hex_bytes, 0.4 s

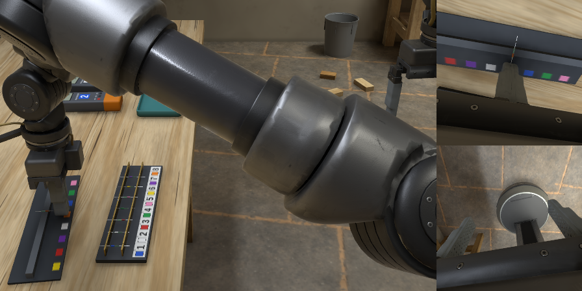R 339 393 759, 0 100 0, 99 0 12, 110. L -253 514 670, 0 100 0, -6 0 100, 0. Camera 1397, 0 51 86, 100 0 0

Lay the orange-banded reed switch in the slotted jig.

80080080080080080000078185D70D800800800FFF
